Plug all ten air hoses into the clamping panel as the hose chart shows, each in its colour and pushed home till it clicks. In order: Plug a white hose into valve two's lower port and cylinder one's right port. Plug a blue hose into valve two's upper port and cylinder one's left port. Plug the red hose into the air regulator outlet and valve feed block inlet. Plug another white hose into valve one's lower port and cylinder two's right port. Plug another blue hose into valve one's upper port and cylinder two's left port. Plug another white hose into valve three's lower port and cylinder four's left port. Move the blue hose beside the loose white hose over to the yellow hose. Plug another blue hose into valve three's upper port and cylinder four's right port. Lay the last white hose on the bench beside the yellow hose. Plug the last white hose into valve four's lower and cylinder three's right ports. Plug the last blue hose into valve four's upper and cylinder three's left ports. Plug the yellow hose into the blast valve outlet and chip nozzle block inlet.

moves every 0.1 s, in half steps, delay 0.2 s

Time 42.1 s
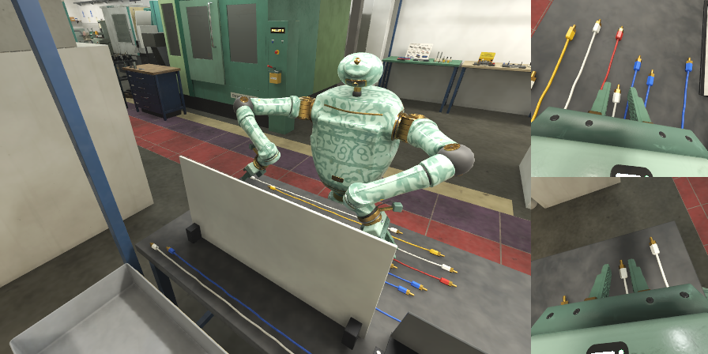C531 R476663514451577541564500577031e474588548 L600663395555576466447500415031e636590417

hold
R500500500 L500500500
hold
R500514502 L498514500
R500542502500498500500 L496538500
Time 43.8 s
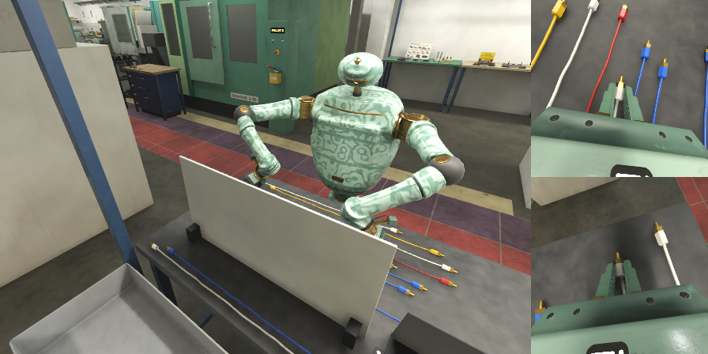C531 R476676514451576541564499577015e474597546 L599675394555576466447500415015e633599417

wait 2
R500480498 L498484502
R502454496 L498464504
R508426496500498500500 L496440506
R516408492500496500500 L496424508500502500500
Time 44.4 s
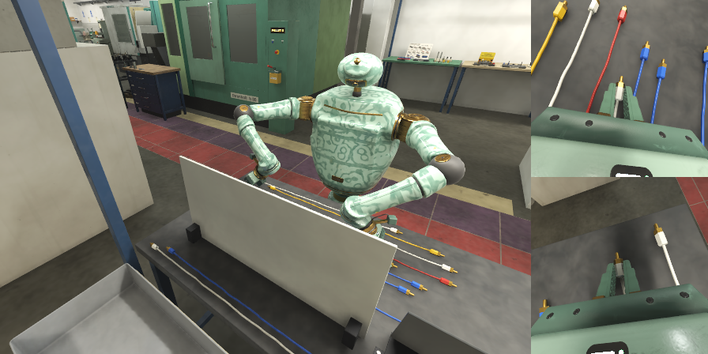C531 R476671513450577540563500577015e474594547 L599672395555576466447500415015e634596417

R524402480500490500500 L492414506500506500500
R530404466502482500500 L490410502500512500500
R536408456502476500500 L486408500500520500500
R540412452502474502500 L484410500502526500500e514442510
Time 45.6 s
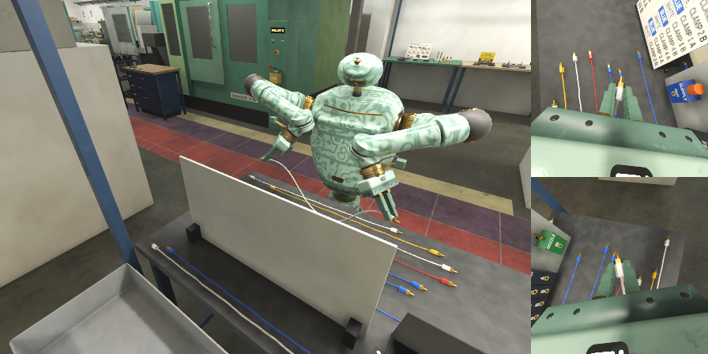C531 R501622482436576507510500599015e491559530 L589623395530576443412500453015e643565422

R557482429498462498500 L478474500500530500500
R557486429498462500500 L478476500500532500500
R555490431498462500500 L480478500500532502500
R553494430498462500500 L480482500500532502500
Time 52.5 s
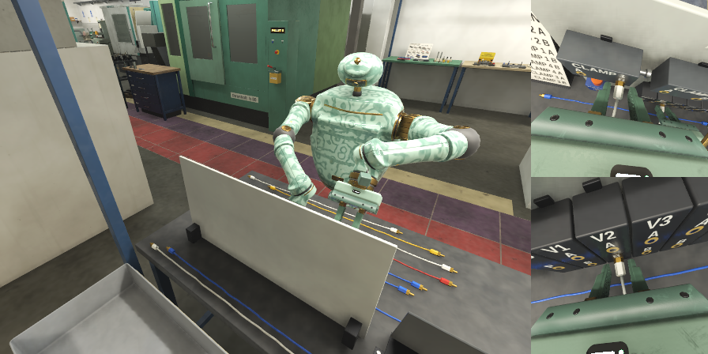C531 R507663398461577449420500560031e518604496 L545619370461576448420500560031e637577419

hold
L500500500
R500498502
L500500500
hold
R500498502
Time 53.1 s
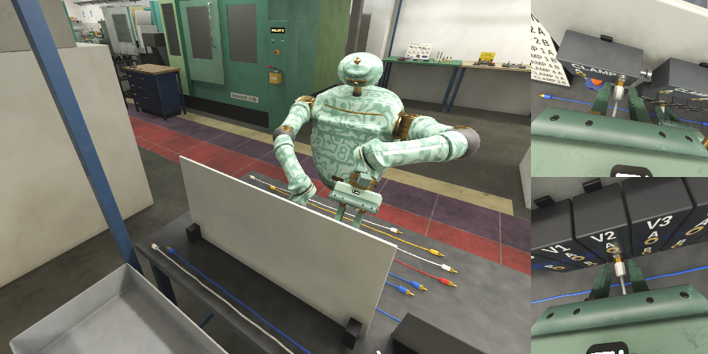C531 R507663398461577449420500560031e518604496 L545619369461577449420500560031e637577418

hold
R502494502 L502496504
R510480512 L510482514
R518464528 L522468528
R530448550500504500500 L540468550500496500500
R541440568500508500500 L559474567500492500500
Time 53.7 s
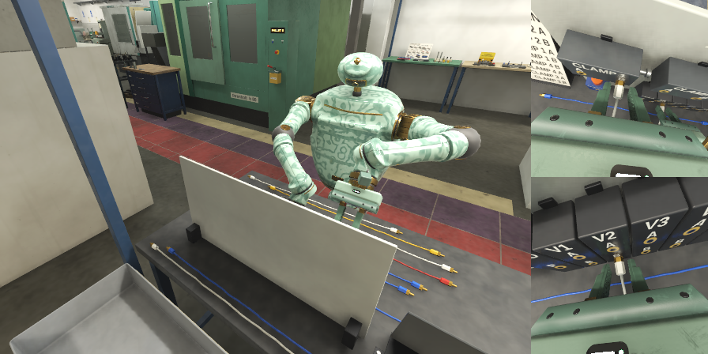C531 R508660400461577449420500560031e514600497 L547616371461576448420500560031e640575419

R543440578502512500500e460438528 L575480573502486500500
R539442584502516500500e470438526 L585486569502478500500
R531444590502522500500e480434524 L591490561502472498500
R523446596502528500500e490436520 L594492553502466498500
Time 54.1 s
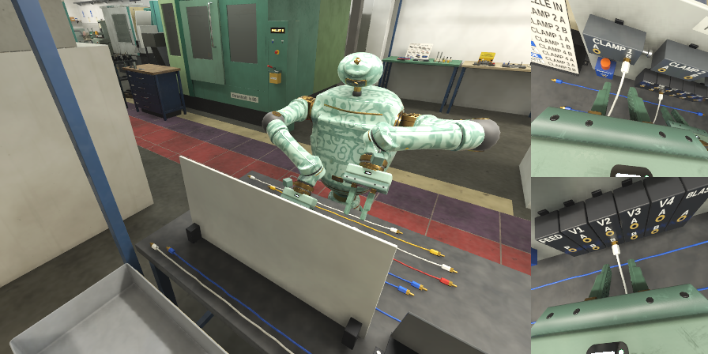C531 R517648414458576451424501566031e505586503 L560611385465576445416500554031e654570420

R515450598502532500500e494440520 L594496541502462498500
R507454600502536500500e492442522 L594504527502460498500
R489462600502538500500e488452528 L594518505502460498500
R469468600502538500500 L594530487500462498500
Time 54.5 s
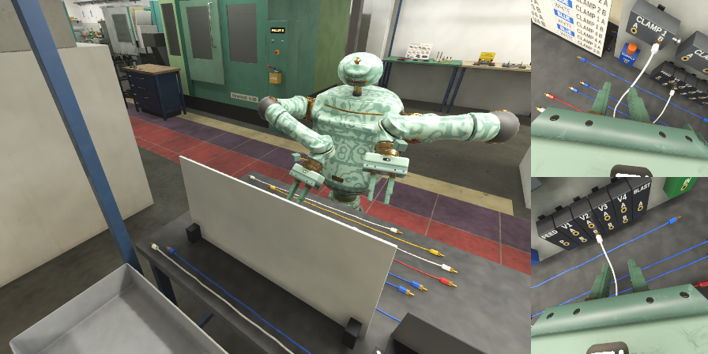C531 R521636435449576461440501580031e503573508 L581610395480576439405500531031e666567424

R447482592502534500500 L590544469500464498500
R429494581502530500500 L582554455500466500500
R415504567502526500500 L571560443500470500500
R404512553502524500500 L563562435500472498500
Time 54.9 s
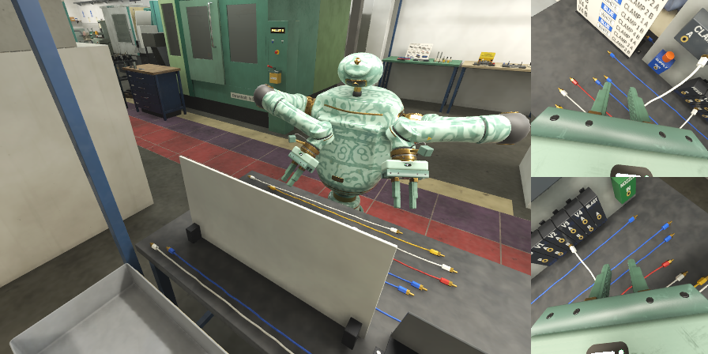C531 R513631455441576475462501592031e495566519 L600617390497576436400500504031e676572425

R398520533502522500500e456520546 L549562428500472498500
R396526509500518500500e466532530 L531560418500474500500
R402534481500516500500e478536510 L509556410500476500500
R412536455500514502500e494540484 L489552408498480498500e468508482
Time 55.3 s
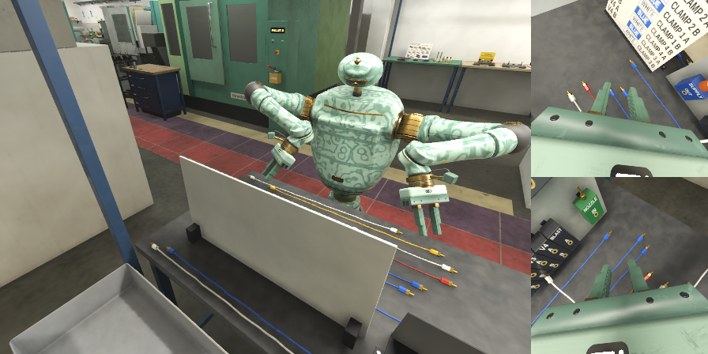C531 R495633465438577484476500597031e488568527 L611629377509577436401500485031e677578425

R421538439500512502500 L471546408498484498500
R429544433500510500503 L459544410498484498503
R435552433498510500500 L455550418498484500500
R443562439498512500504 L461560428498484502503
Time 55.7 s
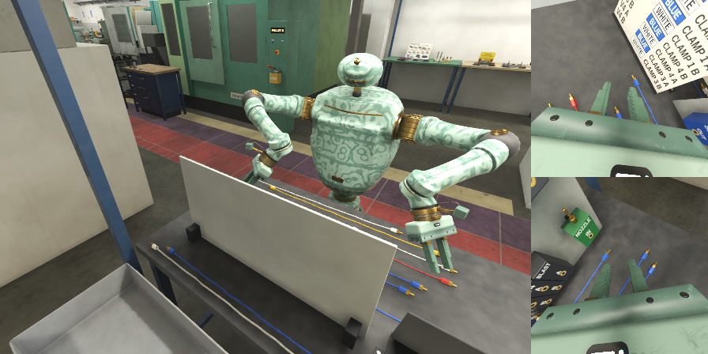C531 R473643455436577493488500599033e487579523 L608642355521577439405501468031e658583418

R460570456498514500500 L474568446498484502500
R476572476498516502500 L488572466498484500503
R486560490498514502500 L496560482498486500500
R492544494498510500500 L498542492498492500500
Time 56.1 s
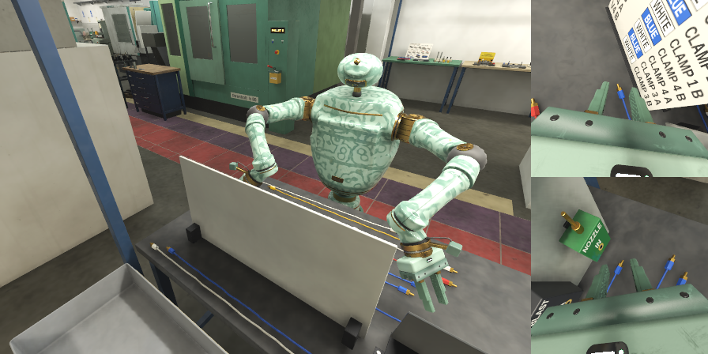C531 R462657444436577500499500600038e494593512 L601656342528577443410500456040e639594416

R498522498 L498522498498496500500
R502506500500500500503
hold
hold
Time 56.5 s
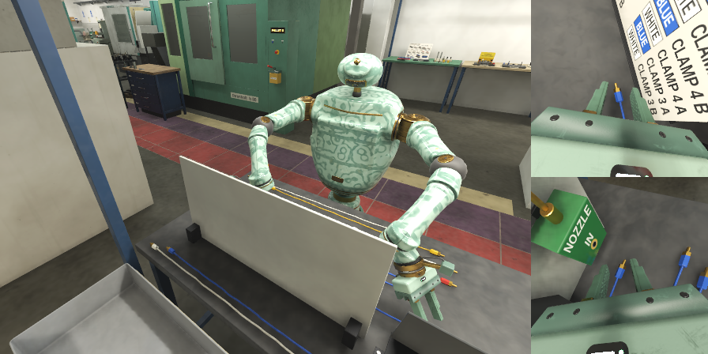C531 R460665443436577503505500600040e497598509 L600664340532577444413500451040e635599417

hold
hold
R500522492500500500495 L494522498500500500492
R500544484 L488544498
R500546488 L490546498
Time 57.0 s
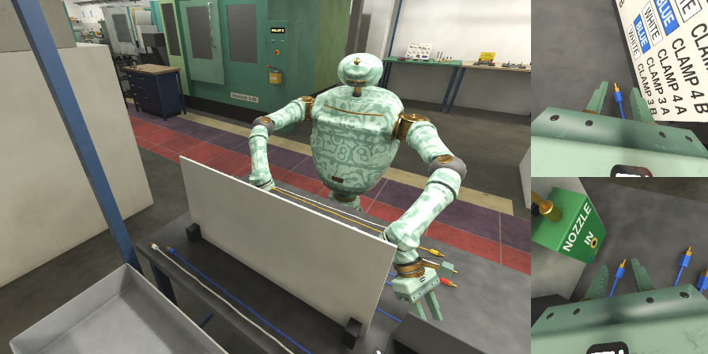C531 R460665443436577503505500600041e498600508 L600665340532576444413500451040e633600417

R502534496 L496534500
R502520502 L500520502
R502514502 L502512502
R500508500 L500506500
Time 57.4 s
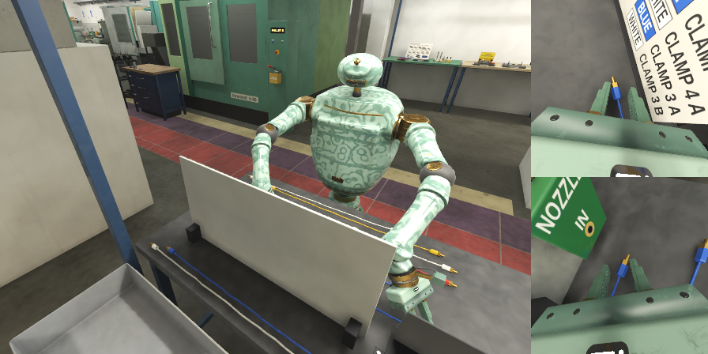C531 R460675441436577504505499600036e502606506 L599674339532577444413501451032e629606418

hold
hold
R500502500498500500483 L500500500500500500487
L500500500
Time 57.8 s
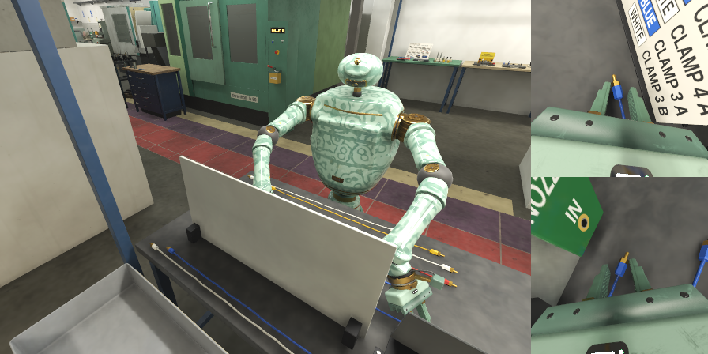C531 R460676441436577504505500600036e502607506 L599675339532577444413500451032e629607418

L500500502500500500497
L500500500
hold
hold
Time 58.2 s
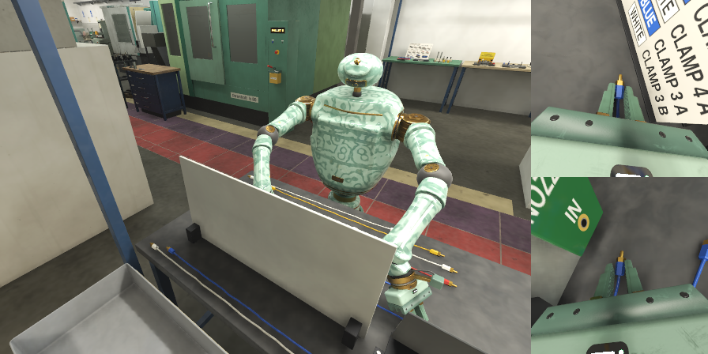C531 R460676441436577503505500600020e502607506 L599675340532577444413500451017e629607418

R500502502500500500490 L500500500500500500492
R500502502500500500490 L500500500500500500492
R500502502500500500491 L500500500500500500493
R498502502500500500492 L502500500500500500493
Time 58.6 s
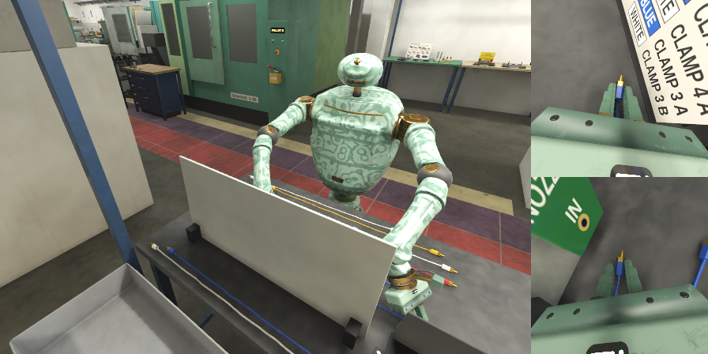C531 R460676441436577503505500600019e502607506 L599675339532577444413500451015e629607418

R498502502500500500492 L502500500500500500493
R498502500500500500492
hold
hold
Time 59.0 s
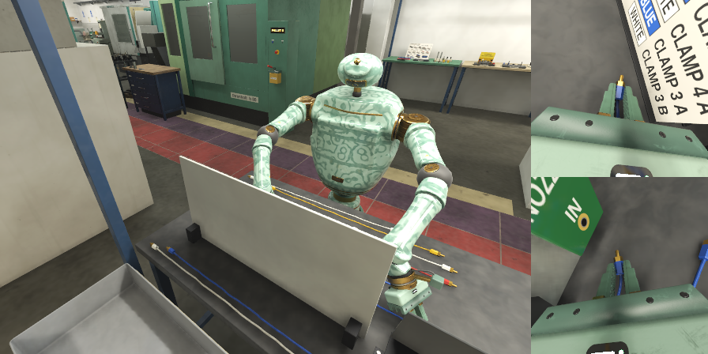C531 R460676441436577503505500600015e502607506 L598675339532577444413500451015e629607418

hold
R502480504 L502478504
R508456506 L502456510
R520434516500500500500 L508436526500498500500
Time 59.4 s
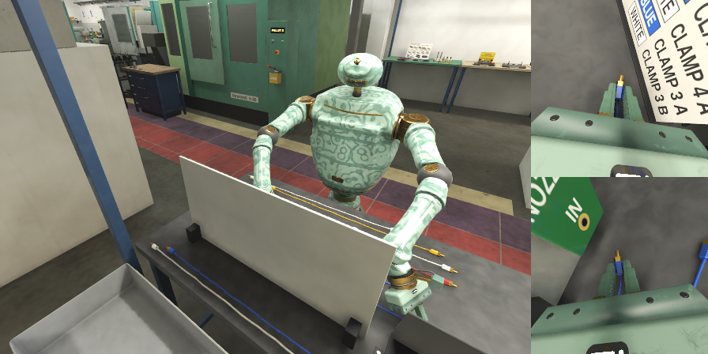C531 R460676441436577503505500600015e502607506 L598675340532577444413500451015e629607418

R536428530e466438528 L518430544500496500500
R554444552502498500500e460444538 L533446566500492500500e572448493
R569468567 L543470586502488500500
R573482575502498500500 L547484594502488500500
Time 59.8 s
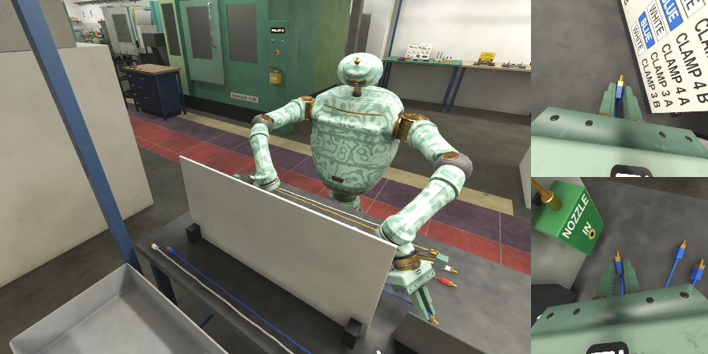C531 R468661447436577502503501600015e494593512 L602661348533576444414500449015e642594416

R573484575 L547486596502486500500
R575484577502500500500 L549486596502486500500
R577484577502500500500 L549486596502486500500
R577486577502498500500e494476514 L549486596502486500500
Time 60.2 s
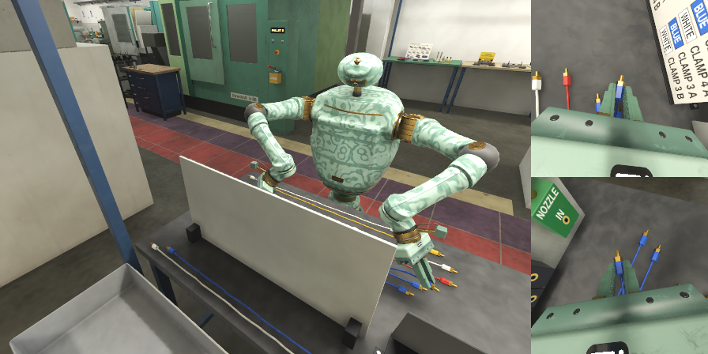C531 R484658463436576501502500600015e489585519 L612658368537576447419499442015e657587417

R575486575 L547484596502486498500
R575480573500498500500e510468498 L545478596502490498500
R577476569500496500500e516462492 L539470592
R578460553502492500500 L525450582500504500500
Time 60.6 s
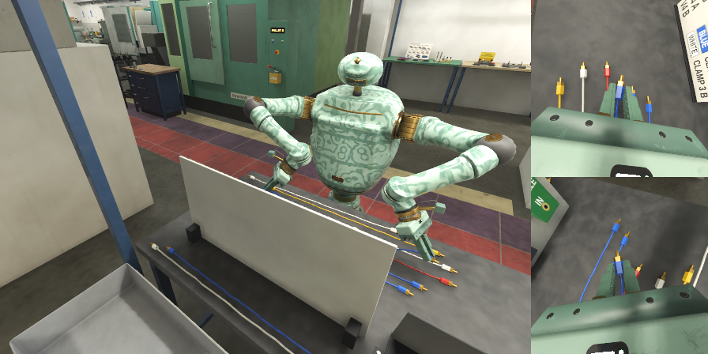C531 R499655477436577500500501600015e488581521 L622655386541577451424499435015e665584419

R576440533502488500500 L507430566500514500500
R566424505502484500500 L486418540502526498500
R554418478502482500500 L472416516502532498500
R546418456502478500500 L462424500500534500500
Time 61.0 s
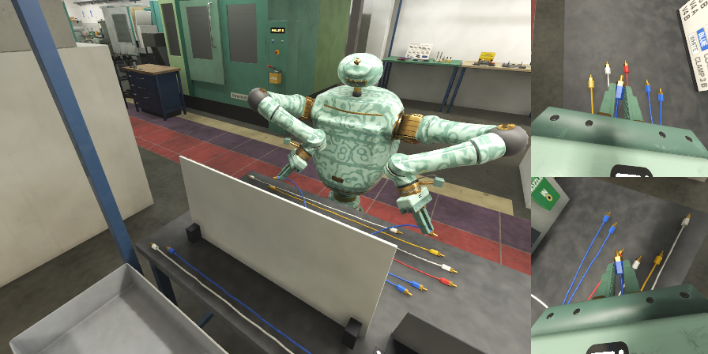C531 R515645486436576494492501600015e493572519 L626642401537577448419499441015e673578423

R539422442500476500500 L458436490500536500500
R535432432500472500500 L454446484500538500500
R533442422500470500500e526480490 L450452482500536500500
R531452412498468500500 L448458478498536500500
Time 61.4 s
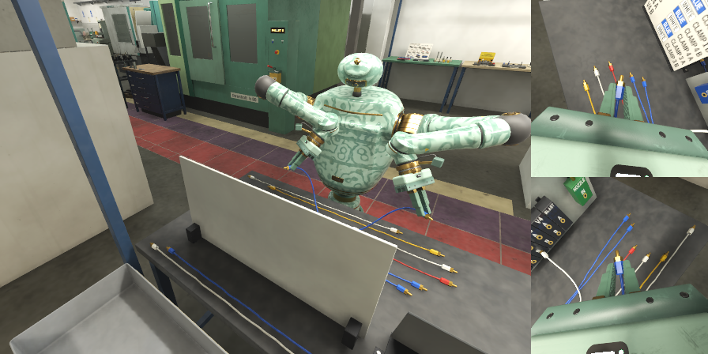C531 R525626473438577483472499596015e502557517 L616626401520577439405500468015e676569427

R527464406498466498500 L448464474498536502500
R523478402498466500500 L448468472500536502500
R517494398498466500500 L446472470500536500500
R505516400498464500500 L444476469500538500500
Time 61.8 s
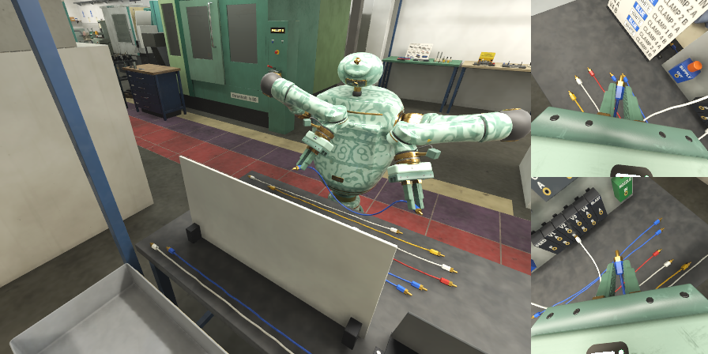C531 R531618452444577469450499587015e508557513 L604617396503577436400500495015e675567427

R495538408498466500500 L442478467500538502500
R483560420498470500500 L442480467500536502500
R475574432498474498500 L440486465498536502500
R469580438498478498500e474578488 L438492461498536502500
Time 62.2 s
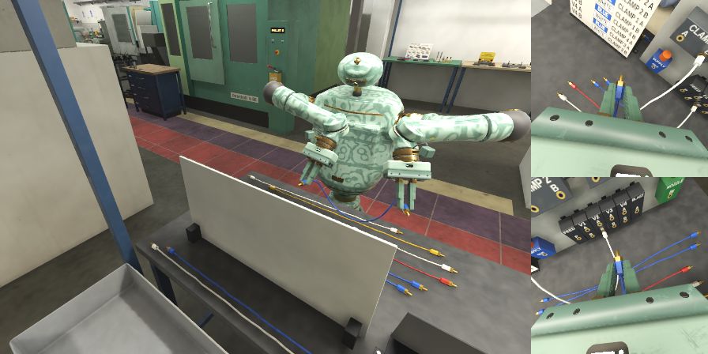C531 R530625432453577456431499572015e508566507 L592613388486577438403500522015e672568426

R463582442500482498500 L434500455500536500500
R459580440502486498500 L432516449500536500500
R459572436502490496500 L431530445498534502500
R459556440502494496500 L437532445498526502500
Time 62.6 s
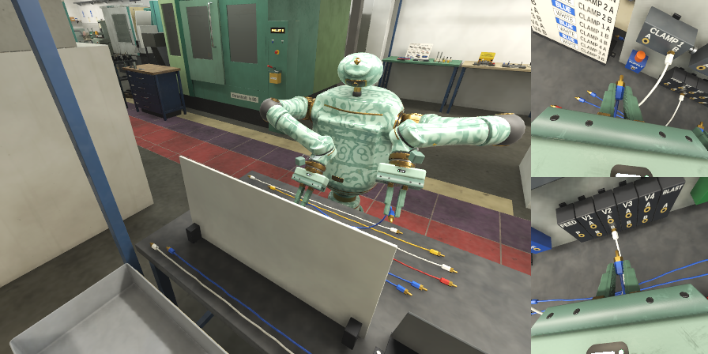C531 R522643419461578451422500562015e506582504 L577613379470577444412501548015e665571422

R462540446502498496500 L448524448500518502500
R466522456502500498500 L462514458500510502500
R476510468 L476506470
R488502486 L490500484
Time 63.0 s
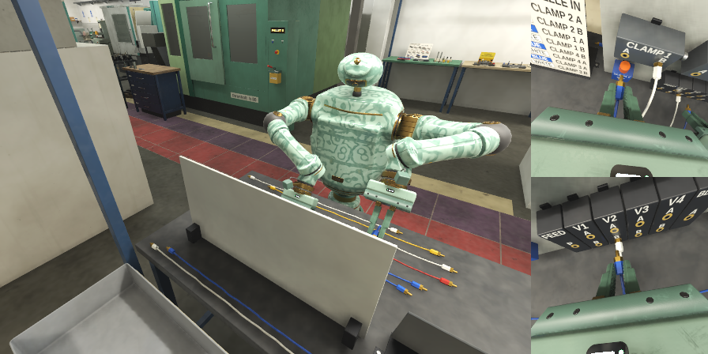C531 R514652407464580452420500560015e511592499 L565619368461577449420500560015e656575419

R496500498
hold
R500500502
L500500500
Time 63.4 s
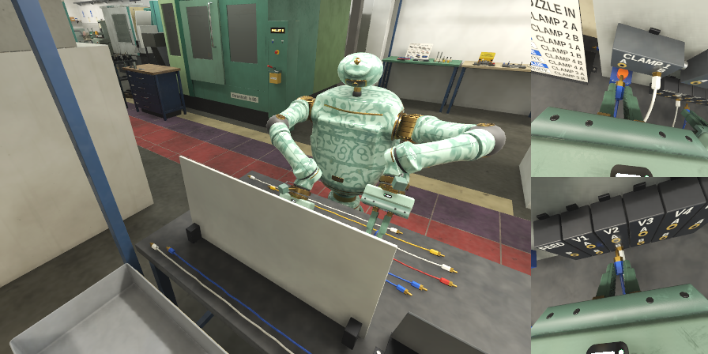C531 R512652405464580452420500560015e512593498 L563619366461577449420500560015e654575419

R498500500
R492498494 L496498490
R488498486 L494498480
R488500486 L492500482
R492500490 L492500490
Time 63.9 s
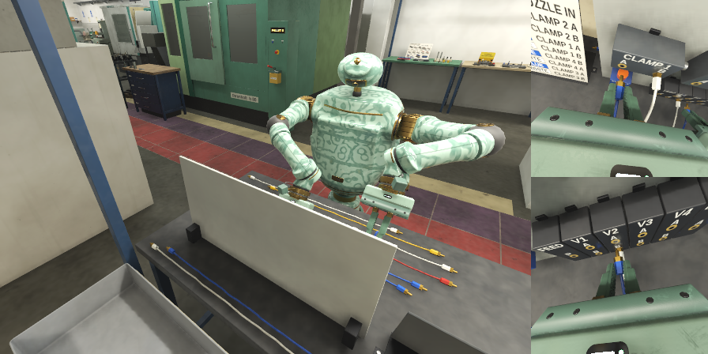C531 R511652404464580452420500561015e513594498 L562619364461577449420500560015e652576418

R494498492 L494498492498500500500
R494498492 L494496492
R492498490 L492498490
R490498490 L492498488
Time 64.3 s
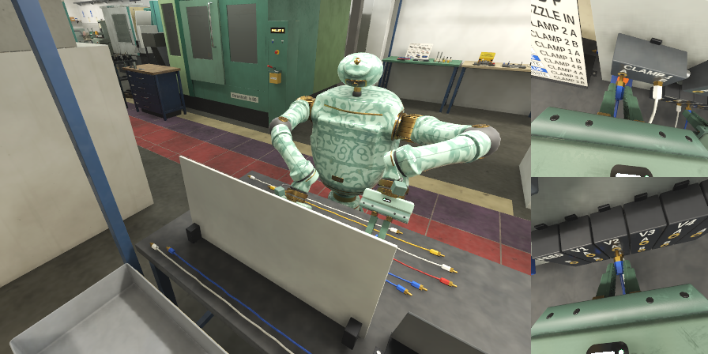C531 R509652401464580452420500561015e515595497 L561619361461576449420500560015e649576418

R492500490
L496500492
hold
hold
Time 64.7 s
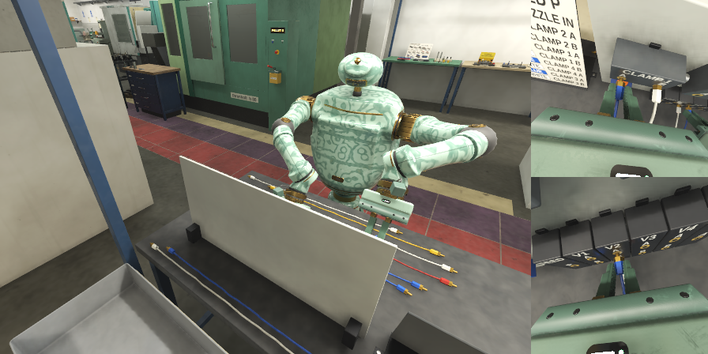C531 R508652400464580453420500561015e517596496 L560619360461577449420500560015e648576418

R492500490 L492500488
R486500482 L488498482
R482500476 L484500476
R480500472 L480500472
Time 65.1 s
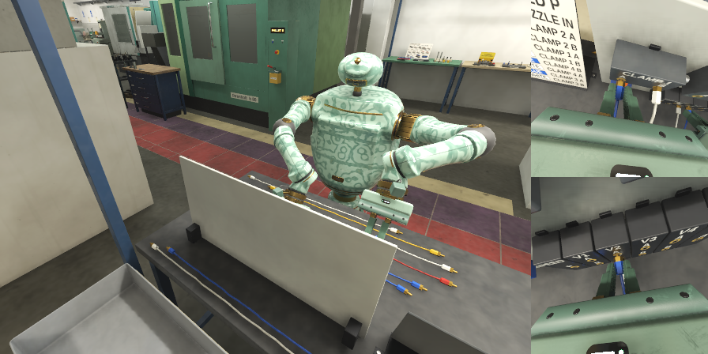C531 R508652400464581453421500561015e518596496 L559619360461577449420500560015e647576418

L482500476
L486500480
R494500492 L494500492
R502500502 L502500502
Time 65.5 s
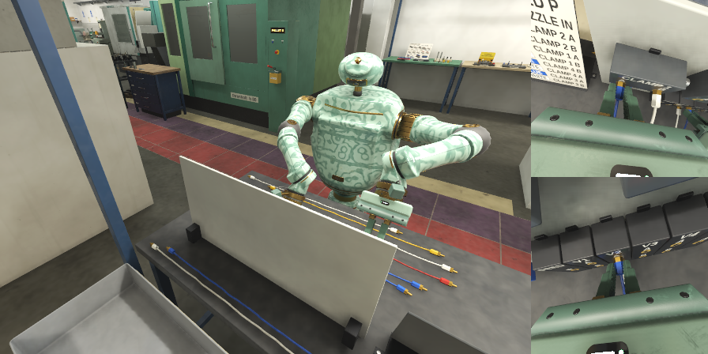C531 R507652398464582454421500561015e523598494 L559619359462578450420500560015e644577418

R502500504 L504500504
hold
hold
R502500502500500500516 L500500502500500500516
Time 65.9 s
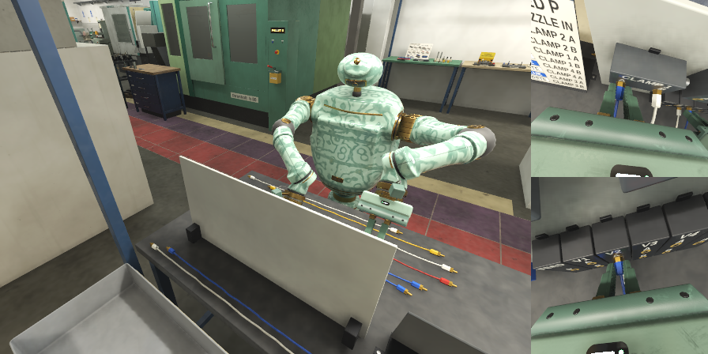C531 R507652399464580452420500560015e518596495 L559619359461576449420500561014e647577418

hold
hold
hold
hold
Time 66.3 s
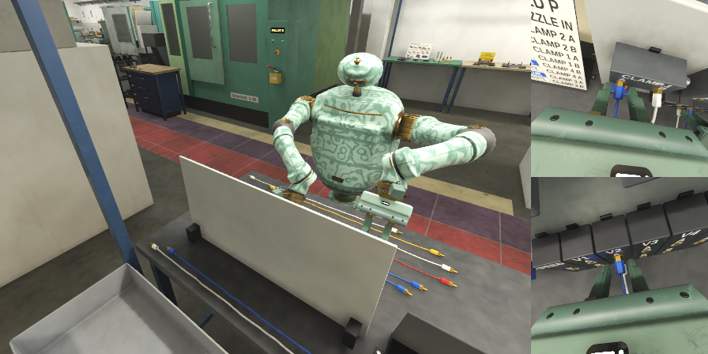C531 R507652399464580452420500560031e518596496 L559619359461576449420500561030e647577418

hold
R508480514496500504500 L510480514
R520464530492502506500 L524466530500498500500
R535464556494506504500 L542464554500494500500
R545470578496508502500e456456526 L561474569500492500500
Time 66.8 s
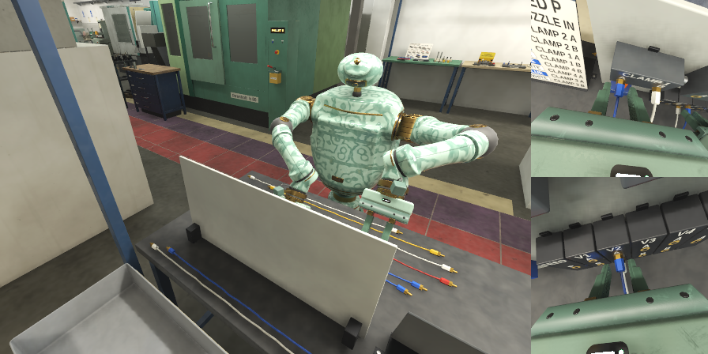C531 R509649401462578450421500561031e513592498 L561616362461576448420500560030e650575419

R545472590498514502500e464452528 L575482575502486500500
R541468596500522500500e478446524 L581488573502478500500
R531464600502528500500e490446518 L587490565502470500500
R521460600504532500500 L589492557502464498500
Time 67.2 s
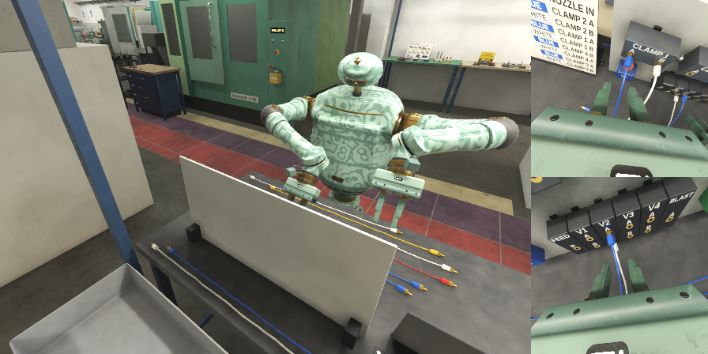C531 R519642420456576452427501569031e505581504 L577611377467576444414500551030e667571423

R511462598502536500500 L580498549502462498500
R501466596502540500500 L572506539502460498500
R487476588502540500500 L560516529502460498500
R475488582502540500500 L550524522502460498500
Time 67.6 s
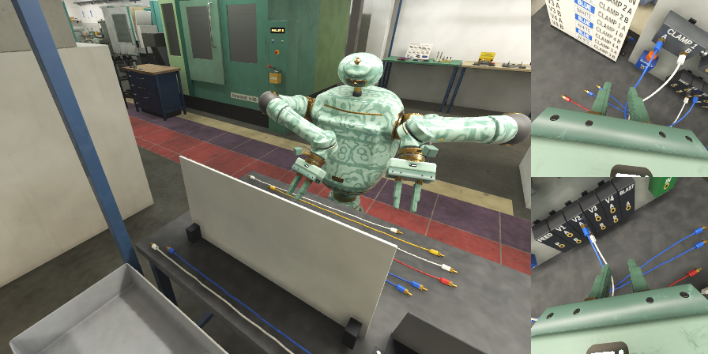C531 R522634441445576465447501585031e504570509 L594611387483576438403500526030e677570427

R463498578502540500500 L540532516500460498500
R455504574502540500500 L534536514500460498500
R449510572502540500500 L530538510500460500500
R445514571502540500500e466508528 L528542508500460500500
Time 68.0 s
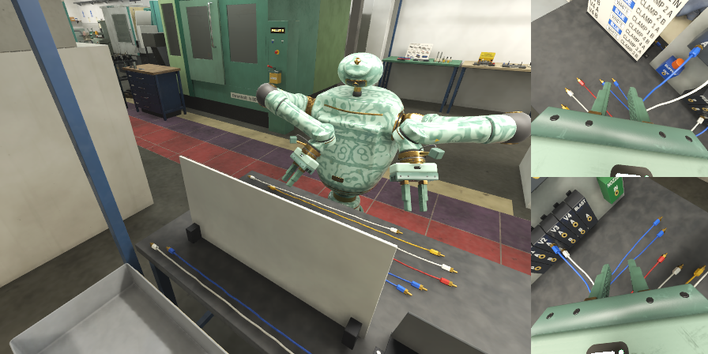C531 R515633458438576482474501596031e501565514 L604617391502576435400500496030e675569426

R441516569502540500500 L524546506500462498500
R437520567500540500500 L522548504500462498500
R437522567500538500500 L520548502500462500500
R439526565502538500500 L520550502500462500500
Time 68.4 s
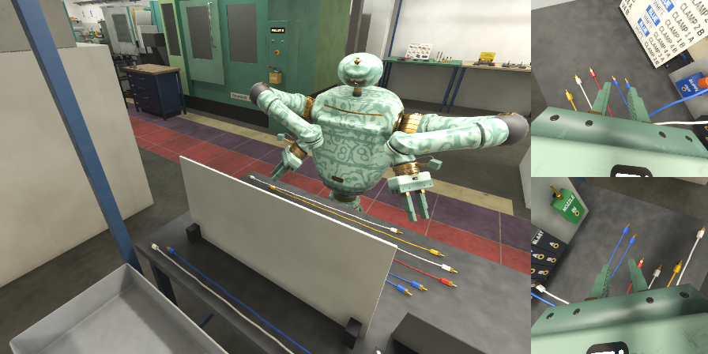C531 R504636471436577499499500600031e495567519 L609626392519576438404500471030e671570424

R439528563502538500500 L520552500500462500500
R439532561500538500500 L518556500500462500500
R441538557500538500500e464534536 L518562500500462500500
R444548553500538500500 L520568500500464500500
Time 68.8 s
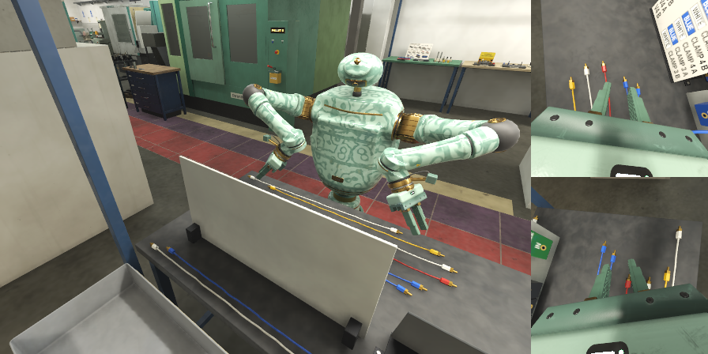C531 R488643486439577520531500595031e485571530 L613639391538576448419500441030e662574420

R460560538500532500500 L516574498500468500500
R476568522500526500500 L512574496500474500500
R488560510500518500500 L508562496500482500500
R496542504500510500500 L506544498500490500500
